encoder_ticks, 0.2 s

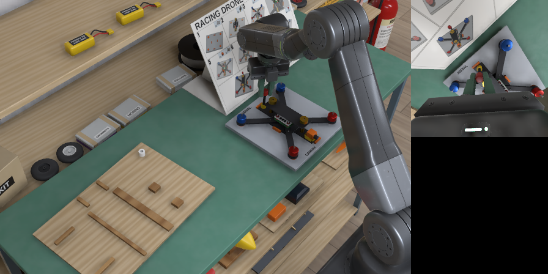R joints 18 53 64 -1 62 17, 623 -254 943, 0 -1 -100, -57 -82 1, 16. Torso joints 496. Base. Camera -73 733 2004, 47 -50 -73, -72 -70 1
2253,2651,2778,2041,2758,2237,16,496,0,0,2048

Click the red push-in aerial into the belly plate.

2250,2650,2782,2042,2755,2223,0,496,0,0,2048
